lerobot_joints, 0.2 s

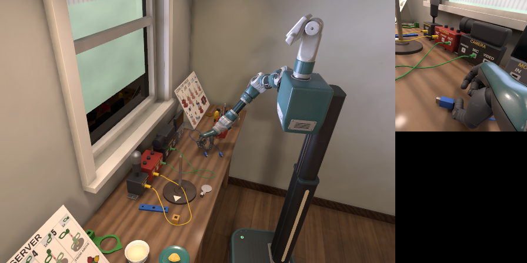R joints 23 66 -77 85 -144 -22 -131, 435 -243 31, 16 53 -83, 91 24 33, 9, tips 18 30 106, 18 64 108, 6 44 74, -10 40 66, -21 39 59. Torso joints 843. Base. Camera 409 1136 1006, 4 -85 -52, -99 -8 6
{"j1.pos": 23.5, "j2.pos": 65.5, "j3.pos": -76.7, "j4.pos": 85.3, "j5.pos": -144.2, "j6.pos": -22.1, "j7.pos": -131.0, "grip.pos": 10, "thumb_x.pos": 17.6, "thumb_y.pos": 29.6, "thumb_z.pos": 106.3, "index_x.pos": 17.8, "index_y.pos": 64.4, "index_z.pos": 107.9, "middle_x.pos": 6.4, "middle_y.pos": 43.6, "middle_z.pos": 74.4, "ring_x.pos": -10.1, "ring_y.pos": 40.2, "ring_z.pos": 66.1, "little_x.pos": -21.1, "little_y.pos": 39.1, "little_z.pos": 59.3, "t1.pos": 843.1, "forward.pos": 0.0, "left.pos": 0.0, "turn_left.pos": 0.0}

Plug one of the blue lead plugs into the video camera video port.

{"j1.pos": 25.1, "j2.pos": 63.2, "j3.pos": -79.6, "j4.pos": 81.3, "j5.pos": -147.4, "j6.pos": -24.9, "j7.pos": -128.8, "grip.pos": 10, "thumb_x.pos": 17.7, "thumb_y.pos": 29.5, "thumb_z.pos": 106.2, "index_x.pos": 17.6, "index_y.pos": 65.0, "index_z.pos": 107.9, "middle_x.pos": 6.3, "middle_y.pos": 44.1, "middle_z.pos": 74.2, "ring_x.pos": -10.1, "ring_y.pos": 40.3, "ring_z.pos": 65.5, "little_x.pos": -21.6, "little_y.pos": 38.8, "little_z.pos": 59.4, "t1.pos": 843.2, "forward.pos": -0.1, "left.pos": 0.1, "turn_left.pos": 0.0}
